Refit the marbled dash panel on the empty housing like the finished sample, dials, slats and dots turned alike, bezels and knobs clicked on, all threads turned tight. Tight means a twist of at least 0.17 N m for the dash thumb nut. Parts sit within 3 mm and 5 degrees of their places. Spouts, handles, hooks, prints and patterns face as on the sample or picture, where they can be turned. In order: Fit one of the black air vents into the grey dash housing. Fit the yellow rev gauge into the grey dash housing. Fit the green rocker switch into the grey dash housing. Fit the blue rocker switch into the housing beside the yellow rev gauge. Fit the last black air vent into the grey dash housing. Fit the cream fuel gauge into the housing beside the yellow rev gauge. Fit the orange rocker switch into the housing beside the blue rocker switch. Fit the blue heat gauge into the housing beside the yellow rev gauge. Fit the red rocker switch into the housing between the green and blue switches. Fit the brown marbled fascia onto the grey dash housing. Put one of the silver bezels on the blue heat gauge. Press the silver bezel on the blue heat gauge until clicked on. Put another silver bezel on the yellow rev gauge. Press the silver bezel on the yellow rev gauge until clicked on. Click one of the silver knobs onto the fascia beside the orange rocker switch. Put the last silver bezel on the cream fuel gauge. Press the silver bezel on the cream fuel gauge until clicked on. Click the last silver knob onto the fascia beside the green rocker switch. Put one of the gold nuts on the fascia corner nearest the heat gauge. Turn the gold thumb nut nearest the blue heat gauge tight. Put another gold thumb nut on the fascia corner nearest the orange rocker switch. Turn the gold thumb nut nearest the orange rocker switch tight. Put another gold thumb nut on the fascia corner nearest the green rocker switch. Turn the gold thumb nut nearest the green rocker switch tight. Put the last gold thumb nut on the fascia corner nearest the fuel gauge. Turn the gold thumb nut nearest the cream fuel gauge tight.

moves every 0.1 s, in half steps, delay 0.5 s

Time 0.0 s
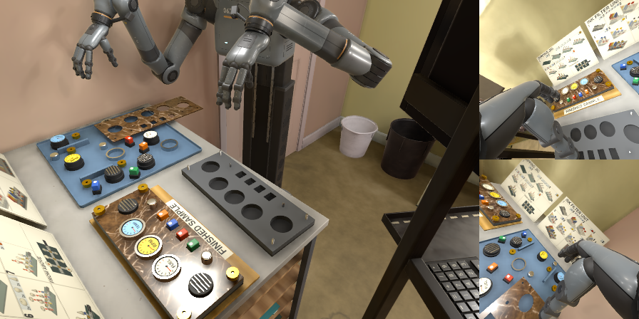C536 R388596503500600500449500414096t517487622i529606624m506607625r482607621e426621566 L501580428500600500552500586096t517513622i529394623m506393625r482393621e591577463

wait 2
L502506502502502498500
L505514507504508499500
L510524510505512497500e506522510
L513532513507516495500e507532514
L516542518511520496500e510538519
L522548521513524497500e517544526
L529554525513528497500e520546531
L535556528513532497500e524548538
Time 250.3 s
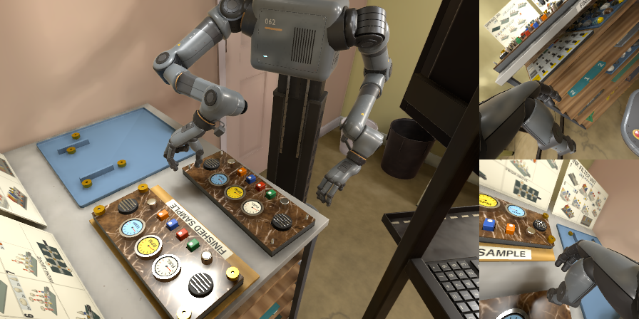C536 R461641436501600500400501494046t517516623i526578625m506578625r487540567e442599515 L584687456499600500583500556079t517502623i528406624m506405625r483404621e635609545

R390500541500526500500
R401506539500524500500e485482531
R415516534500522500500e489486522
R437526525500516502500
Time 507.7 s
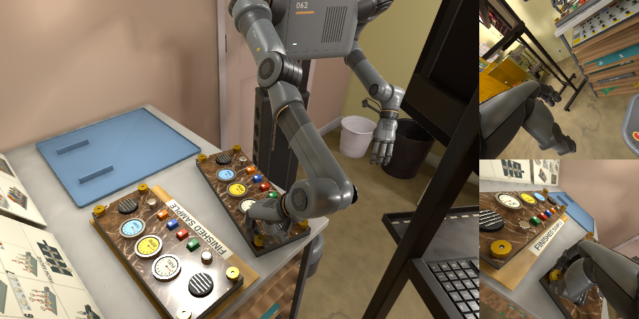C536 R515650374500600500429500570019t518530623i525567625m506563623r486543556e527574441 L631672494499600500527500596079t517502623i528406624m506405625r483404621e613594595

R498500502500410500500t499495500i500501499m500505500r500497506
R499500504500398500500m500503501r500498507
R499500504500392500500m500502501r500499505
R500500502500390500500r500500504
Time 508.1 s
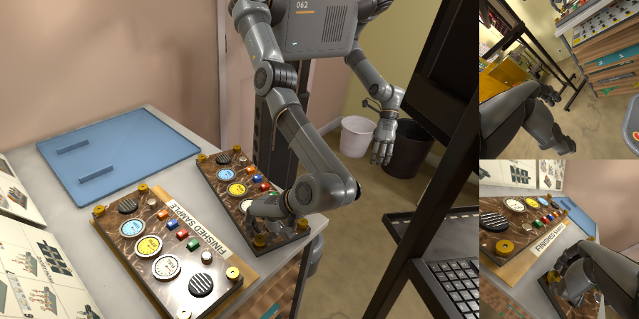C536 R516646374500600500422500563024t518528623i526570625m506566624r486543556e524579444 L632672494499600500527500596079t517502623i528406624m506405625r483404621e613594595

R500500500500390500500
R500500500500390500500
R500500502498390500500r500500501
R500500502498390498500
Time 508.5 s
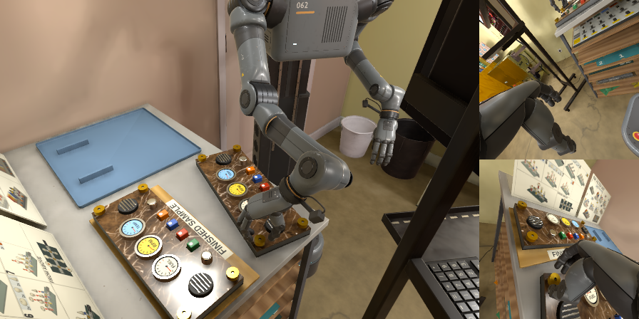C536 R516646374500600500400500499033t517522623i526572624m506571624r487540563e515600458 L632672494499600500527500596079t517502623i528406624m506405625r483404621e613594595

R498500500500390498500e403484532
R498498498500390498500
R498500498500390498500
R498500500500390498500
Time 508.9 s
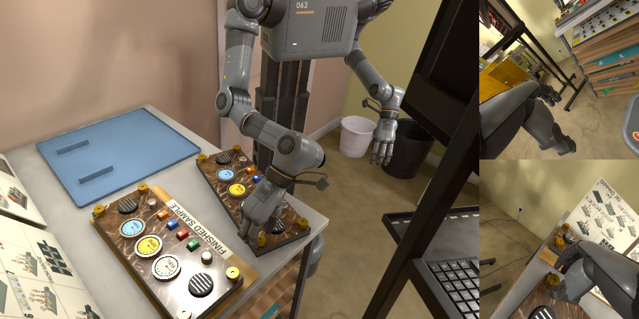C536 R516646374499600501432500426034t517522623i526572624m506572624r487540566e497610472 L631672494499600500527500596079t517502623i528406624m506405625r483404621e613594595

R498498500500390498500
R498498498500394498500
R497498495501396496500
R499496496503394497500
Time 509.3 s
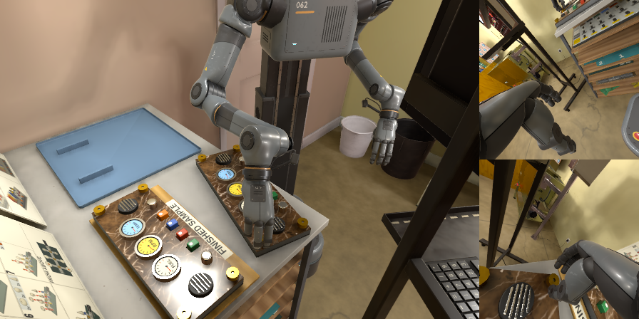C536 R516646375499600501508501400034t517522623i526572624m506572624r487540567e477607479 L631672494499600500527500596079t517502623i528406624m506405625r483404621e613594595

R501494496503390497500
R502496498503388497500
R502496498500396498500
R502494498500418498500
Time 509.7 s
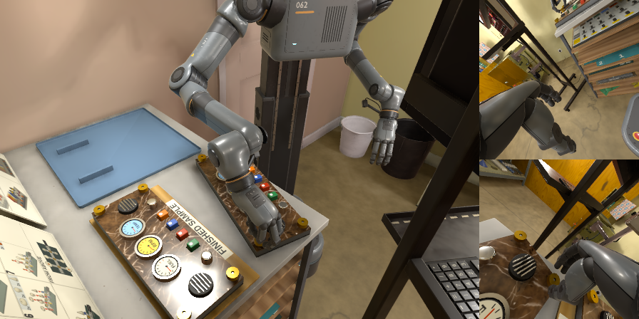C536 R516647375498600499577501437034t517522623i526572624m506572624r487540567e464595473 L631672494499600500527500596079t517502623i528406624m506405625r483404621e613594595

R502494500502444498500
R502496500502472500500
R500498500502490500500
hold
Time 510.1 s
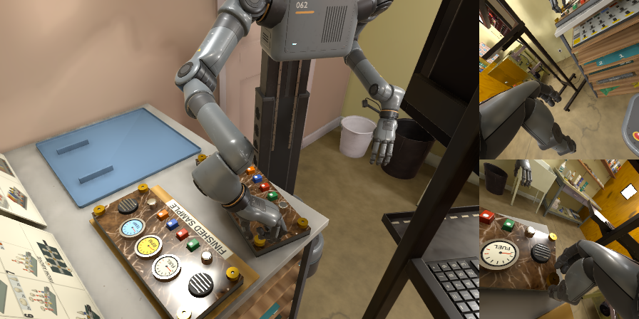C536 R516647375499600499599501512034t517522623i526572624m506572624r487540567e472585456 L631672494499600500527500596079t517502623i528406624m506405625r483404621e613594595

hold
hold
hold
hold
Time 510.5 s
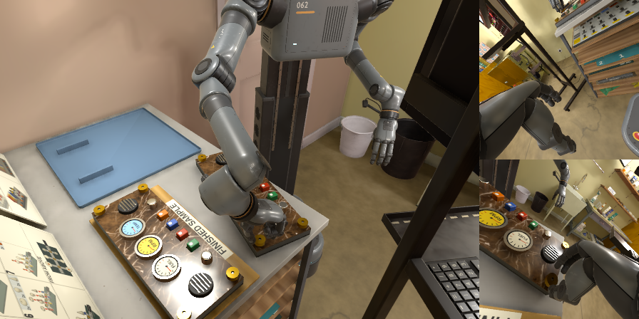C536 R516647374500600499589500546034t517522623i526572624m506572624r487540567e485579445 L632672494499600500527500596079t517502623i528406624m506405625r483404621e613594595

R498512502t500503500i500498500m500496500
R498524502t500509500i499492500m500491500
R498520502t500502500i500499501m500499500
R498508500t501511497i500496499m500496498r500500498
Rt502521493i499492497m500492496r500500497
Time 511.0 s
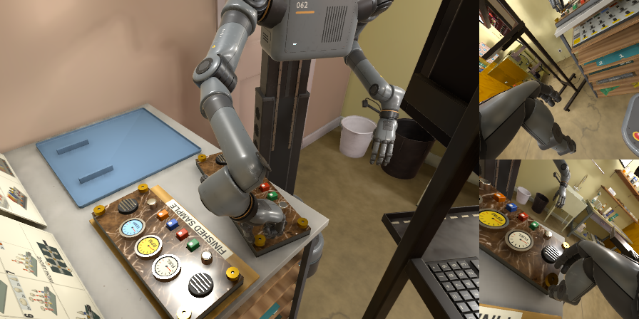C536 R516646374500600500589500546034t517522623i526572624m506572624r487540567e486579445 L631672494499600500527500596079t517502623i528406624m506405625r483404621e613594595

R502500500t503529490i499487496m500487495r500500497
R504498501500506500500r500500497
R504498501500518500500t503528489i499487496m500487495r500500497
R502498500500538500500m500486495r500500497
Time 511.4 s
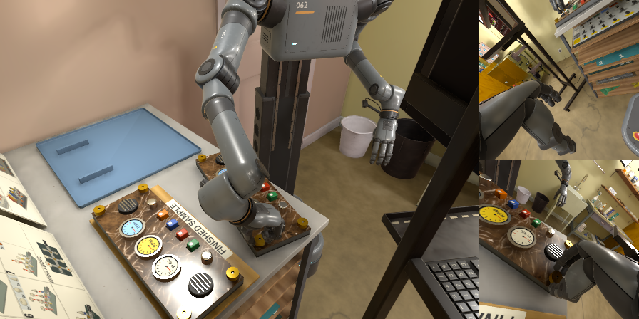C536 R515650375501600500589500546025t517526623i525568625m506567624r487540567e488579444 L631672494499600500527500596079t517502623i528406624m506405625r483404621e613594595

R502498500500558500500r500500497
R500498500498580500500r500500497
R500498498498596500500
R500498498500604500500r500501498
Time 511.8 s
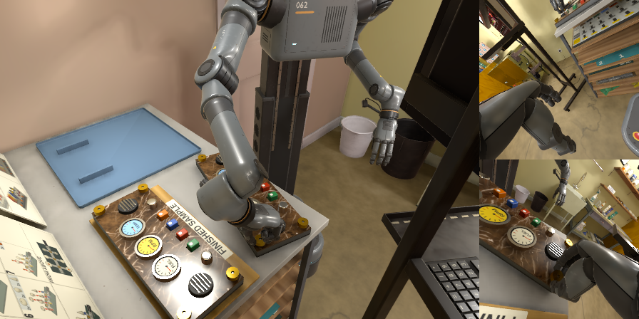C536 R515650375500600500590500543019t517530623i525565624m506565623r487540563e487579445 L631672494499600500527500596079t517502623i528406624m506405625r483404621e613594595

R501498496500606500500
R501498496498604500500
R503498497498602500500m500486494r500501499
R503498497498602498500e532560550
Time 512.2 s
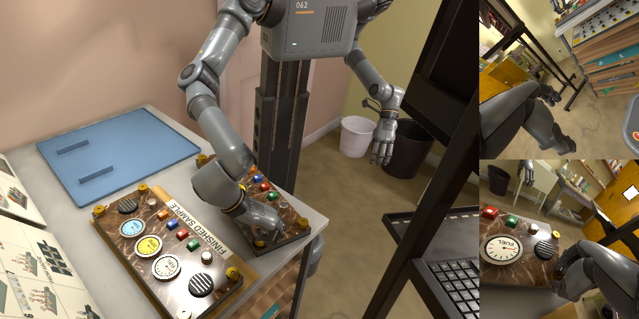C536 R515650375499600500600501495018t517531622i525565624m506565624r487540559e474586455 L631672494499600500527500596079t517502623i528406624m506405625r483404621e613594595

R501498496498606500500
R501498496500606500500
R501500496500606500500
R501500496500606502500
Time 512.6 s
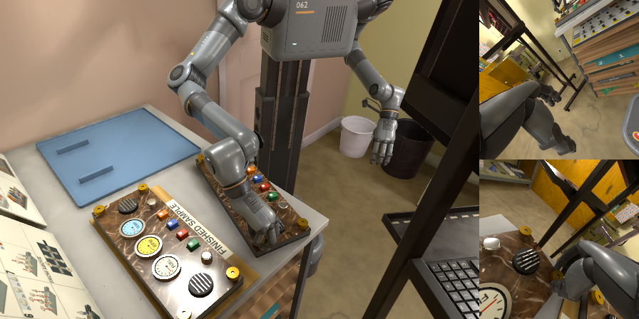C536 R515650375499600500569501427018t517530623i525565624m506565624r487541558e463593471 L631672494499600500527500596079t517502623i528406624m506405625r483404621e613594595

R498500498502608502500e593520469
R498500498502606502500
R500500498502606502500
R500500500502606500500
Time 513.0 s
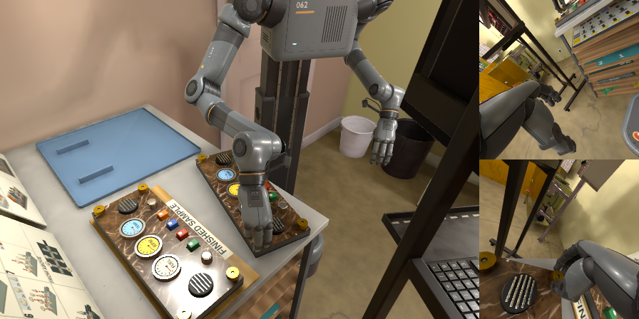C536 R516650375501600500499500400018t517530623i525565624m506565624r487542557e474606480 L632672494499600500527500596079t517502623i528406624m506405625r483404621e613594595

R500500502504606501500
R502502502504606501500
R502502502504606501500
R501502504502602500500
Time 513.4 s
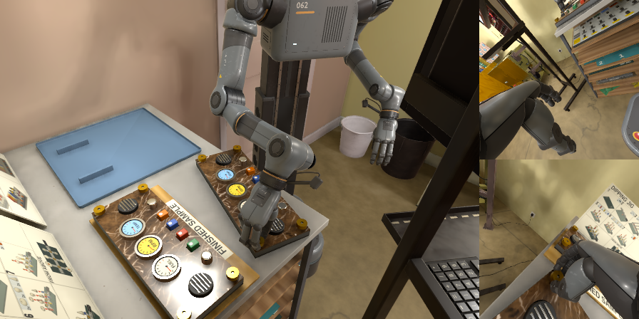C536 R516650374500600499429500430018t517530623i525565624m506565624r487542557e493611476 L632672494499600500527500596079t517502623i528406624m506405625r483404621e613594595

R503502505502596500500e546400420
R505502507502570500500
R501502506502538500500
R501502506502520498500
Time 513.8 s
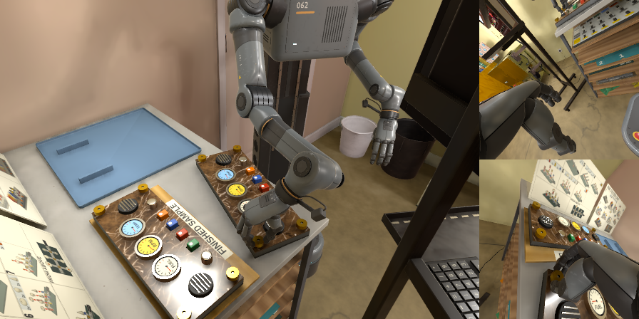C536 R515650373501600500400501501018t517530623i525565624m506565624r487542557e513604462 L632672494499600500527500596079t517502623i528406624m506405625r483404621e613594595

R501502506500514498500
R505502505500512498500e507468485
R506500501500512500500e503468484
R500502502500512500500
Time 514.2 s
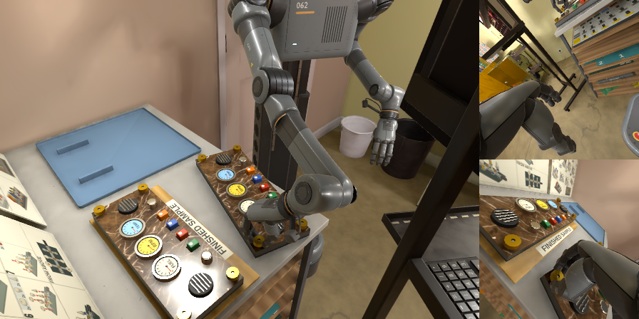C536 R515650373500600500418500558018t517530623i525565624m506565624r487542557e524585447 L631672494499600500527500596079t517502623i528406624m506405625r483404621e613594595

R496502501500508500500
hold
hold
R498500500t503525490i499489497m500487494r500501500e491504496
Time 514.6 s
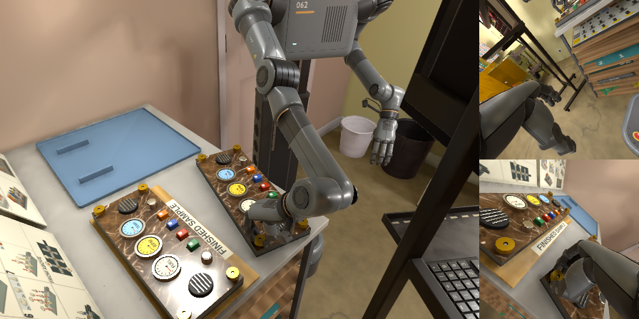C536 R516650374501600500425500566018t517530623i525565624m506565624r487542557e526577443 L631672494499600500527500596079t517502623i528406624m506405625r483404621e613594595

R500496498t501512497i500495499m500494498e490502498
R500492498t500499500i500501500m500500501r500499500e499498496
R502488498500498498500t500499500m500501500r500499500e504500501
R502484498500490498500t500499500i500501500m500501500
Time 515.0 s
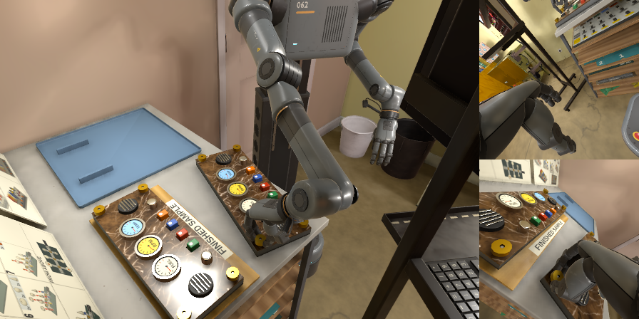C536 R516650374500600499428500570018t517530623i525565623m506565624r487542557e526574442 L632672494499600500527500596079t517502623i528406624m506405625r483404621e613594595

R500482500500476500500t500498500i500502500m500501499
R496490499500448500500t500496500i500504500m500503499e461588547
R496496499500420500500t500494500i500504500m500504500r500499504e454596561
R498500502500402500500r500499505
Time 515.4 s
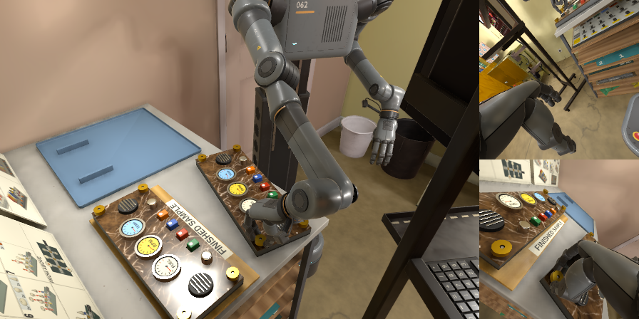C536 R515649374500600500428500570021t517529623i525566624m506566625r487542557e525575441 L631672494499600500527500596079t517502623i528406624m506405625r483404621e613594595

R500500502498394500500t500496501i500501501m500502501r500500506
R500500502498390500500i500501501r500499506
R500500502500390502500
R502500500500390500500r500499503
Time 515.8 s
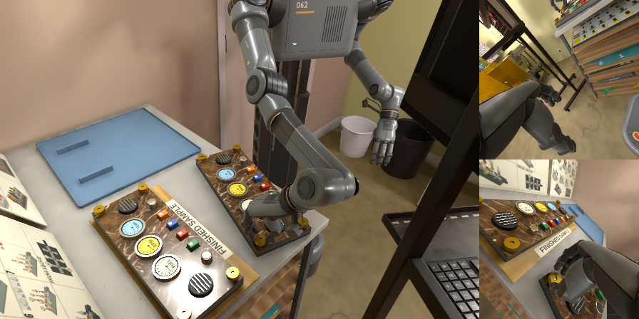C536 R516647374501600500412501548026t517526623i526569624m506569624r487542557e519586447 L631672494499600500527500596079t517502623i528406624m506405625r483404621e613594595

R502500500500390500500
R500500500500390500500
R500500500500390498500e399478539
R500500500500390498500
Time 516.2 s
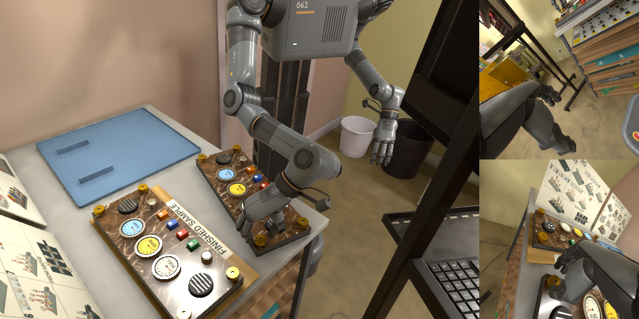C536 R516646374500600500404500471034t517521624i526572625m506571625r487540565e503603461 L632672494499600500527500596079t517502623i528406624m506405625r483404621e613594595

R500500500500390498500
R500500500500390498500
R500498498501394496500
R500496498501398496500
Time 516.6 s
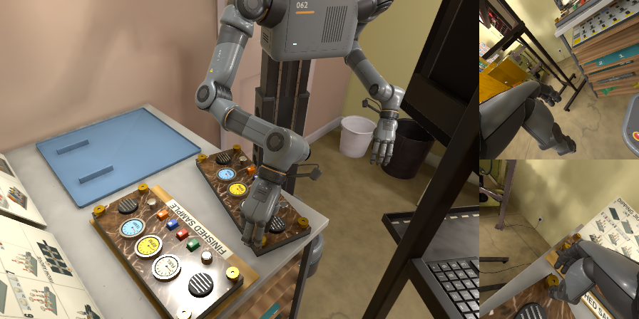C536 R516647374498600501456500410034t517521624i526572625m506572625r487540566e483606472 L632672494499600500527500596079t517502623i528406624m506405625r483404621e613594595

R498498498501404496500
R497498495500408498500
R499498496500406498500
R500496498502402498500
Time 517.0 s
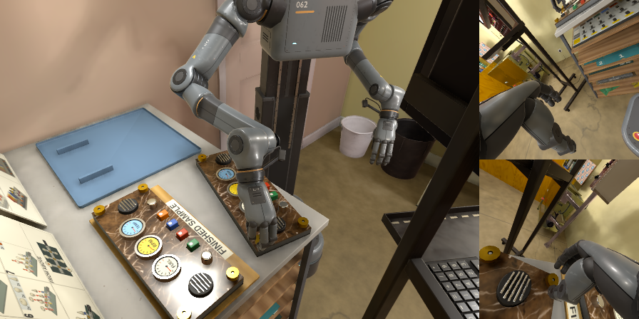C536 R516647375498600500536501407034t517521624i526572625m506572625r487540566e464597475 L631672494499600500527500596079t517502623i528406624m506405625r483404621e613594595

R502496498503396497500
R504496499503394497500
R506496499502412498500
R504496499502438500500
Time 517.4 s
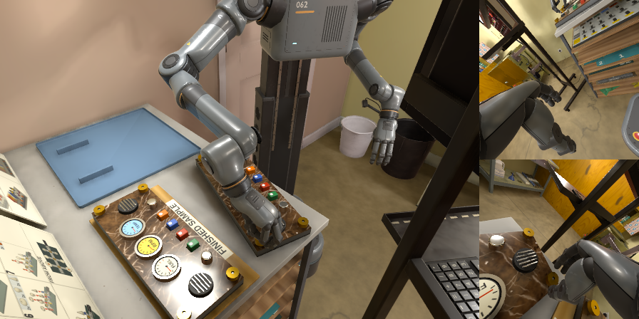C536 R515647375498600499588501453034t517521624i526572625m506572625r487540566e459584466 L631672494499600500527500596079t517502623i528406624m506405625r483404621e613594595

R502496500502466500500
R500496502502486500500
hold
hold
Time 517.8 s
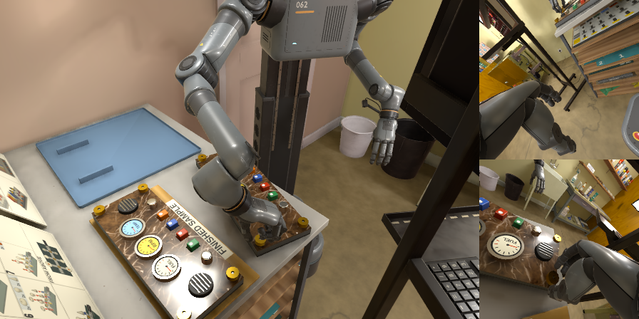C536 R515647374500600499597500526034t517521624i526572625m506572625r487540566e474580451 L631672494499600500527500596079t517502623i528406624m506405625r483404621e613594595

hold
hold
hold
hold
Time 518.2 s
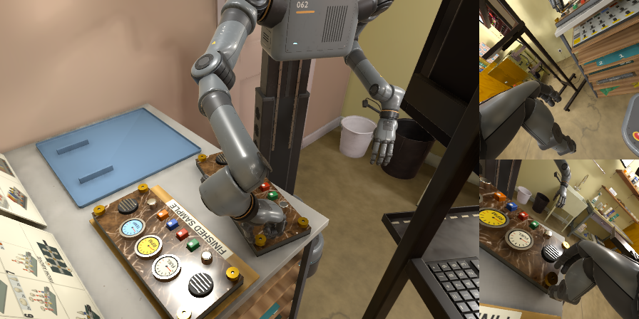C536 R516646374500600499588500547034t517521624i526572625m506572625r487540566e485576444 L632672494499600500527500596079t517502623i528406624m506405625r483404621e613594595

R500514502t500507500i499494500m500495500
R501526504t500511500
R501520504t500506500i499494500m500494500
R500508502t500500499i499494500m500494500
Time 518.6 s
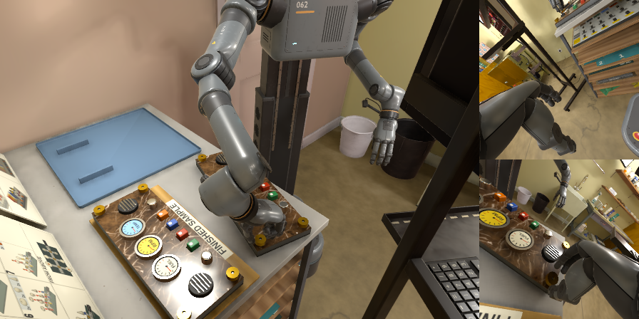C536 R516646374500600500588500547034t517521624i526572625m506572625r487540566e485576444 L632672494499600500527500596079t517502623i528406624m506405625r483404621e613594595

Rt501502499i500498499m500499499
R500502500500502500500t502515496i499493498m500496498r500500499
R498502500500508500500t503527492i499489496m500491496r500500497
R500500500500518500500t504534487i499484495m500487495
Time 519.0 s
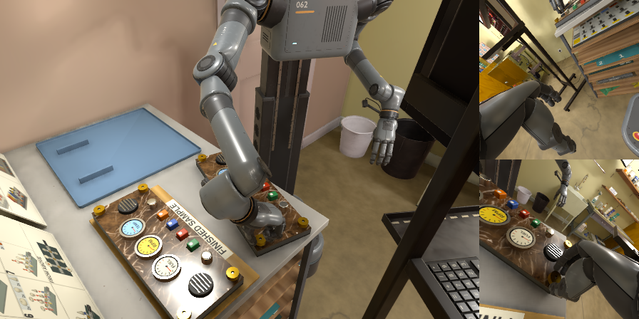C536 R516650375500600500589500546024t516527624i525567625m506567625r487540566e487577444 L631672494499600500527500596079t517502623i528406624m506405625r483404621e613594595

R502500500500538500500i499483494m500489495r500500497
R502500500500558500500m500489495r500500497
R502500500500578500500t506530488r500500497
R500500500498592500500t507528489i499485495m500490495r500500497e413518571
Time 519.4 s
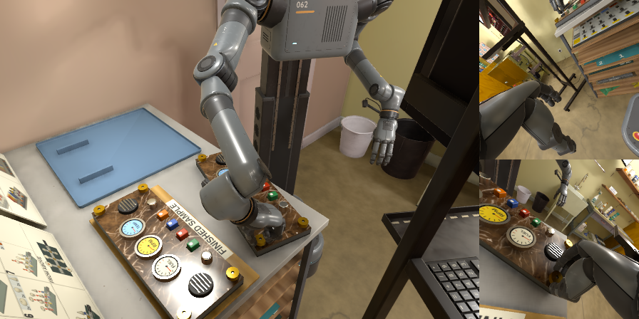C536 R516650375500600500589500545020t516528623i525565625m506563624r487540566e487577444 L632672494499600500527500596079t517502623i528406624m506405625r483404621e613594595

R500498498498598500500t507526491m500491496r500500497
R502500500498598500500t506525492i499486496
R502500498498596498500t505524492i499487496m500492497r500501498e467536566
R502498498498594498500t505522492m500493497
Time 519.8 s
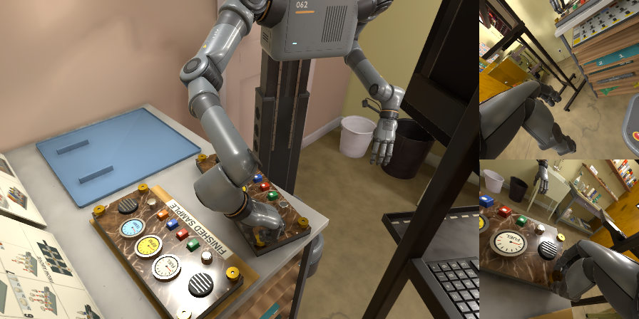C536 R515650375499600500599501514017t514530623i525565625m506562623r487540562e477581450 L631672494499600500527500596079t517502623i528406624m506405625r483404621e613594595

R502498498498596500500t505522493i499488496m500494497r500501499e515560552
R503500497498598500500t505521493r500501499
R503500497498598500500r500501499
R503498497500598502500
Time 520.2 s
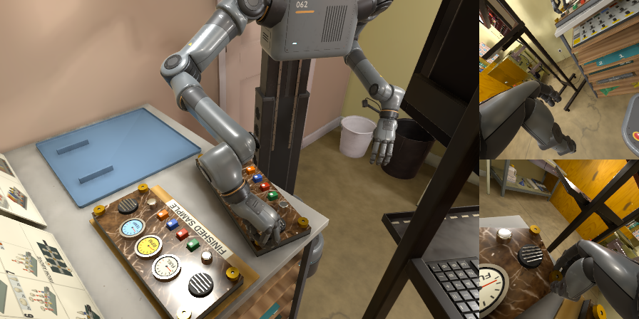C536 R515650375499600500584501446017t515530623i525565625m506562623r487540559e461584464 L631672494499600500527500596079t517502623i528406624m506405625r483404621e613594595

R501500496500600502500t505523492i499487496m500493497r500501499
R501500496500600502500
R501500496500600502500t505525491
R501500496500596502500e588512462
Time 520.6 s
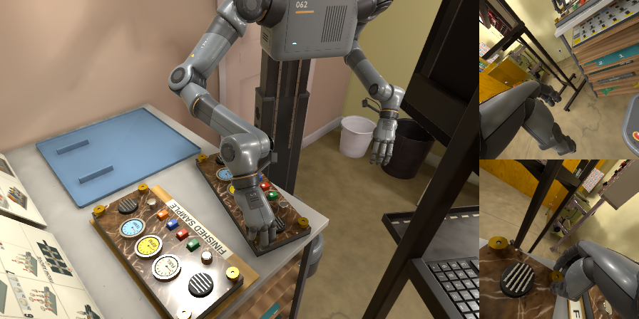C536 R516651375500600501529500404018t516529623i525565625m506562623r487542557e463596476 L631672494499600500527500596079t517502623i528406624m506405625r483404621e613594595

R501500496500580502500
R501500496502558502500
R501500496502534502500
Rt507524492m500492497
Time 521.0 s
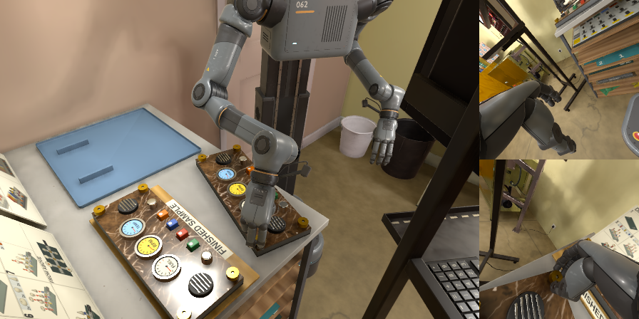C536 R516650375501600500458501409018t515529623i525565625m506562623r486543556e479607477 L631672495499600500527500596079t517502623i528406624m506405625r483404621e613594595

hold
hold
R500498498t505520494i499489497m500494497
Rt502508498i500496499m500498499
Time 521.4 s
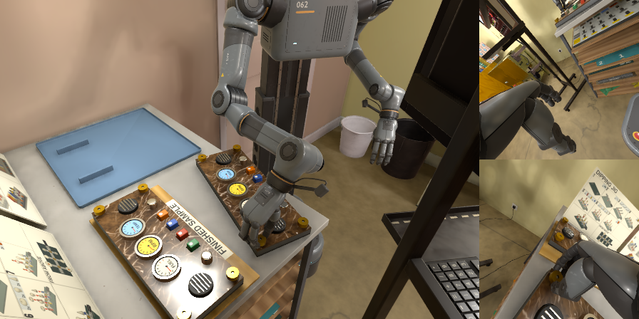C536 R516650375500600500418500443018t514529623i525565625m506562623r486543556e494608471 L632672495499600500527500596079t517502623i528406624m506405625r483404621e613594595

R500492498t499500500i500500499m500501500
R500486498502498500500t500499500i500501500m500501500
R500482498502490500500t500499500i500502500m500502500
R500482500500478500500t500499499i500502500m500502500
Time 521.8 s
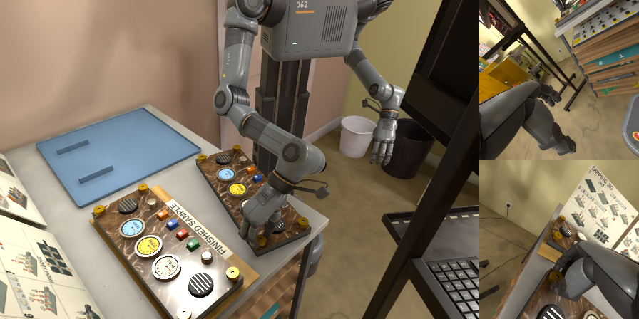C536 R516650375500600500417500445018t516529623i525565625m506562623r486543556e496608470 L631672495499600500527500596079t517502623i528406624m506405625r483404621e613594595

R500490502500450500500t500494500i501506500m500506500r500499503
R500496502500426500500t501494500m500507501r500499505e426498531
R498500502500414500500i500503500r500500506
R498500502500412500500t501498500i500501500m500503501r500499506
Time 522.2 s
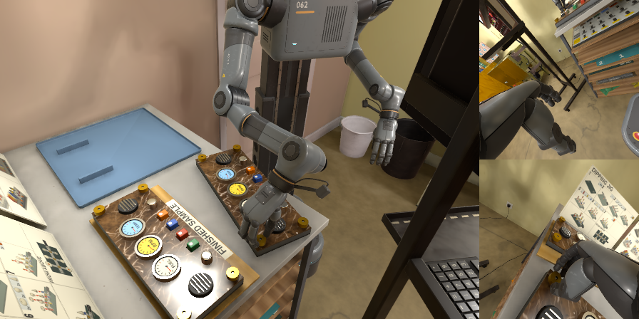C536 R516648375500600500417500444021t515527624i525566624m506563623r486543556e496608470 L631672494499600500527500596079t517502623i528406624m506405625r483404621e613594595

R500500502500412500500r500499505
R502500500500414500500t501500500m500501500r500499504
R500500500500428498500r500499502
R500498500500444498500e455464492
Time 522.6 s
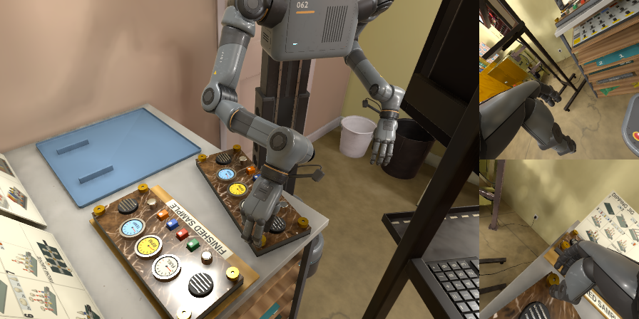C536 R516647375499600500447500415032t516522623i526572625m506570624r487542560e487608474 L632672494499600500527500596079t517502623i528406624m506405625r483404621e613594595

R498500500500466500500
R498500500500486500500
R500500500
hold
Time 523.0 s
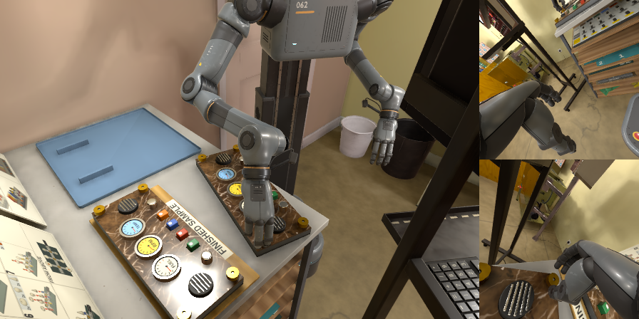C536 R516647375499600500507500400034t516521623i526572625m506572625r487541566e471603478 L631672494499600500527500596079t517502623i528406624m506405625r483404621e613594595

hold
hold
R502514500t500505500i500495500m500495500
R504526501
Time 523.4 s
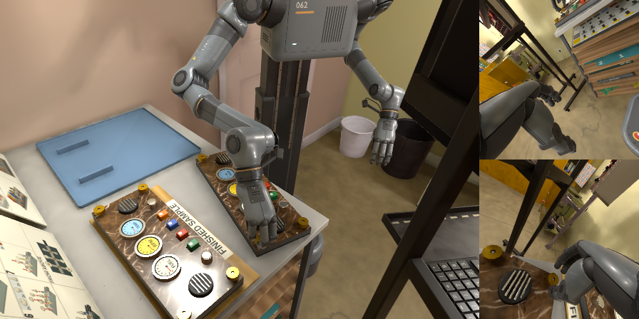C536 R516647375499600500528500404034t517521623i526572625m506572625r487540566e465598477 L631672494499600500527500596079t517502623i528406624m506405625r483404621e613594595

R502522500i500495500m500495500
Rt500504500i500495500m500495500
Rt500499500i500495500m500495500
R500500500i500495500m500495500
R500500500500506500500t500501500i500499500m500499500
